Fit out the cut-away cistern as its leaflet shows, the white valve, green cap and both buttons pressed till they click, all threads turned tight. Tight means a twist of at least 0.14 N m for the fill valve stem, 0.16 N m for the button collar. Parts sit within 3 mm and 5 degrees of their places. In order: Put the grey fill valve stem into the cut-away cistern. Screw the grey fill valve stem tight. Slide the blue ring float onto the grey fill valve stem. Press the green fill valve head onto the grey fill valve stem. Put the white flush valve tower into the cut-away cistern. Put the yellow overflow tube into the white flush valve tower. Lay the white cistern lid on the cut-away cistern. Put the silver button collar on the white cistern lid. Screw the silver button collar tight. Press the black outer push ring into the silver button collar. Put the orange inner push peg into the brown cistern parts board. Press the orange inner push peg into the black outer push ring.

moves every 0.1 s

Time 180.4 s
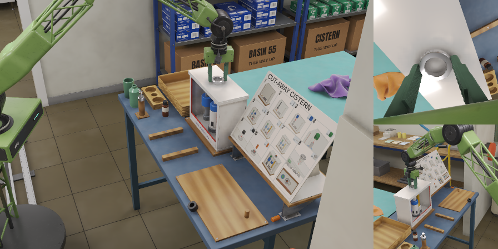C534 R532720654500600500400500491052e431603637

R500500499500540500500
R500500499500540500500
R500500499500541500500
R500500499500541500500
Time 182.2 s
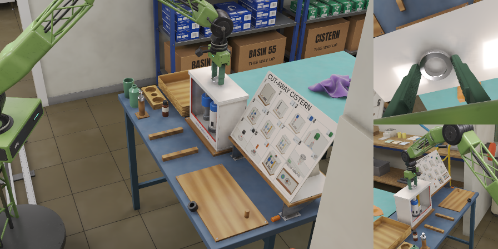C534 R532720654500600500464500593055e432603637

hold
hold
R500500500500498500500
R500500500500485500500
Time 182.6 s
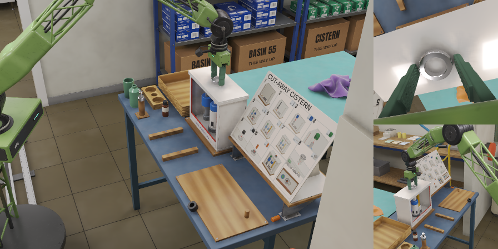C534 R532720654500600500460500591062e432603637

R499500499500470500500
R499500499500463500500
R500499500500461500500
R500500500500460500500
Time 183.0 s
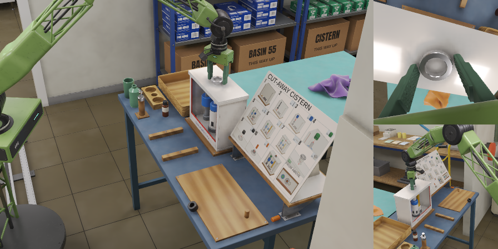C534 R532720654500600500417500555062e431603636

R500500500500460500500
R500500500500460500500
R500500500500460500500
R500500500500460500500
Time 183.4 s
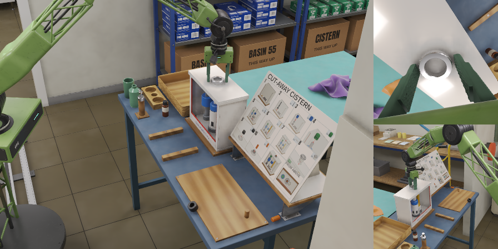C534 R532720654500600500400500497062e431603636

R500500500500460500500
R500500500500460500500
R500500500500460500500
R500500500500460500500
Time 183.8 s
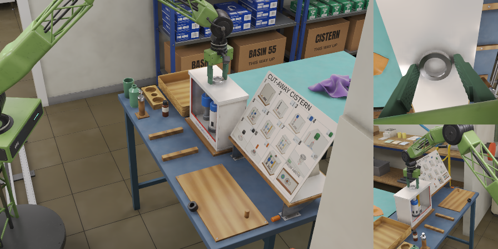C534 R532720654500600500421500439062e431603636

R500500500500460500500
R500500500500460500500
R500500500500460500500
R500500500500460500500
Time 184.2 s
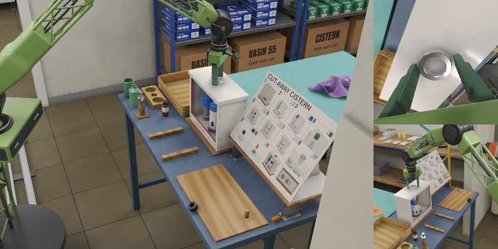C534 R532720654500600500471500404062e431603636

R500500500500460500500
R500500500500460500500
R500500500500460500500
R500500500500460500500
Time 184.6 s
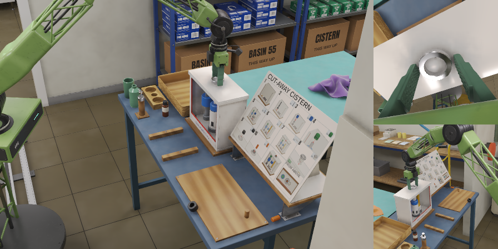C534 R532720654500600500531500405062e431603636

R500500500500460500500
R500500500500461500500
R500500500500461500500
R500500500500460500500
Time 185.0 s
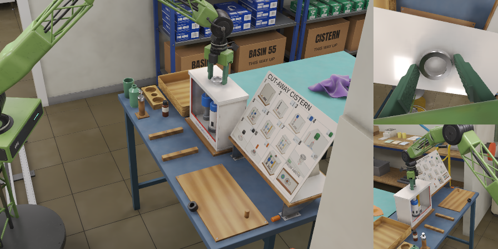C534 R532720654500600500575500434062e431603636

R500500500500460500500
R500500500500460500500
R500500500500460500500
R500500500500460500500
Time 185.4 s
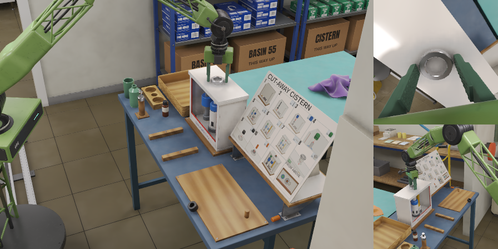C534 R532720654500600500600500498062e432603636

R500500500500460500500
R500500500500462500500
R500500500500475500500
hold
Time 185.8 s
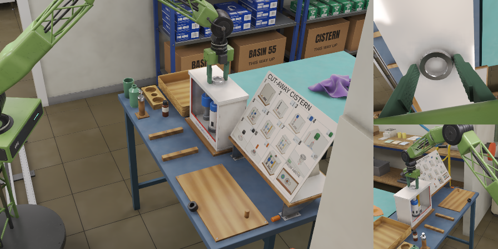C534 R532720654500600500591500542062e432603637

hold
R500500500500500499460
R500500500500500500460
R500500500500500500460
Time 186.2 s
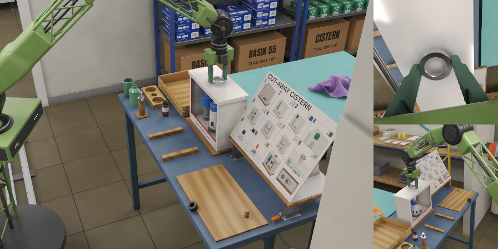C534 R532720654500600500591500542053e432603637

R500500500500500500460
R500500500500500500490
R500500500500500500490
R500500500500502500490
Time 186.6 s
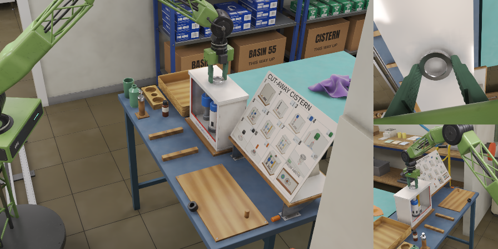C534 R532720654500600500591500542053e432603637

R500500500500516500500
R500500500500532500500
R500500500500539500500
R500500500500540500500
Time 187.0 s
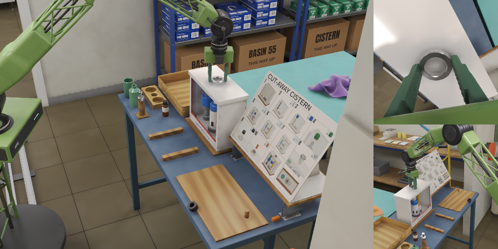C534 R532720654500600500600500496053e432603637

R500500500500540500500
R500500500500540500500
R500500500500540500500
R500500500500540500500
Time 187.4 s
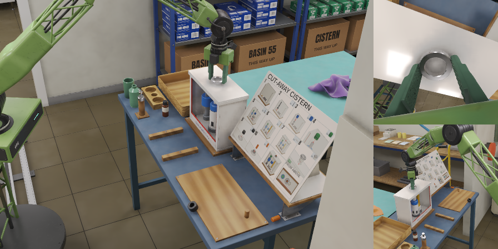C534 R532720654500600500579500439053e432603637

R500500500500540500500
R500500500500540500500
R500500500500540500500
R500500500500540500500
